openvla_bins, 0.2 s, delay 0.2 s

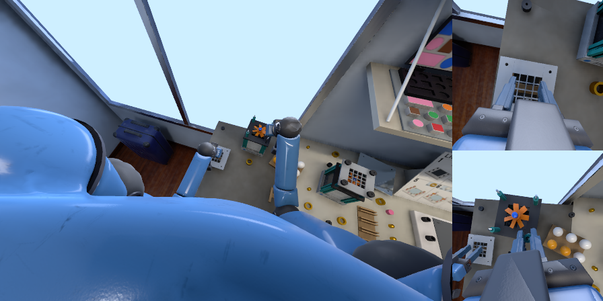R 221 -90 741, 2 -5 100, 100 5 -2, 15. L -58 5 903, 14 2 99, 94 29 -14, 48. Base. Camera 871, 0 -45 -89

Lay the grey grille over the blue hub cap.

126 134 135 128 128 128 0 128 134 139 126 128 128 130 128 128 128
